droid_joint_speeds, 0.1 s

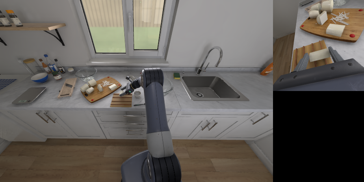R joints 12 58 65 62 65 67, 672 49 963, 30 75 -59, 93 -37 -1, 70. Torso joints 528. Base. Camera 21 126 1560, 70 -24 -67, -32 -95 0

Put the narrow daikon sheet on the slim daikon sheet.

[-0.19, -0.14, 0.17, 0.32, -0.74, 0.27, 0.39, -0.001, 0.000, 0.000, 0.00]
